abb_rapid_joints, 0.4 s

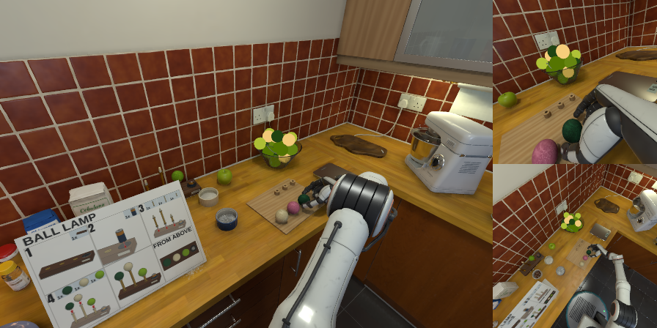R joints 80 50 77 54 66 -72, 419 -628 956, 59 43 -68, 59 -81 0, 42, tips 21 22 176, 22 110 178, 9 62 105, -14 57 94, -31 56 85. Torso joints 543. Base. Head -42 32. Camera 7 93 1631, 63 -57 -53, -67 -74 0
MoveAbsJ [79.6,49.5,76.9,53.5,65.9,-71.8], vmax, fine, tool0;
g_MoveTo 42.1;
Set_thumb [21.5,22.5,176.2];
Set_index [21.5,110.0,177.8];
Set_middle [8.8,61.7,105.2];
Set_ring [-14.5,56.7,93.9];
Set_little [-30.6,55.8,84.8];
Set_torso [542.6];
Set_base [0.0,0.0,0.0];
Set_head [-41.9,32.1];

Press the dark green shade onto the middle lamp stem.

MoveAbsJ [79.6,49.4,77.0,53.6,65.8,-71.8], vmax, fine, tool0;
g_MoveTo 34.2;
Set_thumb [21.5,27.5,176.2];
Set_index [21.5,105.1,177.8];
Set_middle [8.9,61.7,105.3];
Set_ring [-14.6,56.9,94.0];
Set_little [-30.5,56.2,84.0];
Set_base [0.0,0.1,0.0];
